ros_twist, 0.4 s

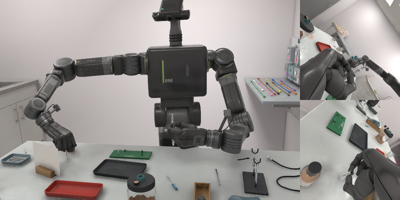R 356 -474 35, 2 8 -100, 34 94 8, 1, tips 18 34 106, 19 55 108, 7 44 66, -10 42 59, -21 40 53. L 433 -49 173, -67 -72 18, -73 68 0, 0, tips 18 -35 106, 19 -55 108, 7 -45 63, -10 -43 56, -22 -42 51. Base. Camera 1378 -68 502, -97 -5 -24, -4 100 -4

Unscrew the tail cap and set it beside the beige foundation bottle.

right_twist: {linear: {x: -0.001, y: -0.002, z: -0.003}, angular: {x: 0.00, y: 0.00, z: 0.00}}
right_gripper: {position: 0.000}
right_thumb: {thumb_x: 0.000, thumb_y: 0.000, thumb_z: 0.000}
right_index: {index_x: -0.001, index_y: 0.008, index_z: 0.004}
right_middle: {middle_x: 0.000, middle_y: 0.000, middle_z: 0.000}
right_ring: {ring_x: 0.000, ring_y: 0.000, ring_z: 0.000}
right_little: {little_x: 0.000, little_y: 0.000, little_z: 0.000}
left_twist: {linear: {x: 0.000, y: 0.000, z: 0.000}, angular: {x: 0.00, y: 0.00, z: 0.00}}
left_gripper: {position: 0.000}
left_thumb: {thumb_x: 0.000, thumb_y: 0.000, thumb_z: 0.000}
left_index: {index_x: 0.000, index_y: 0.000, index_z: 0.000}
left_middle: {middle_x: 0.000, middle_y: 0.000, middle_z: 0.000}
left_ring: {ring_x: 0.000, ring_y: 0.000, ring_z: 0.000}
left_little: {little_x: 0.000, little_y: 0.000, little_z: 0.000}
cmd_vel: {linear: {x: 0.000, y: 0.000}, angular: {z: 0.000}}
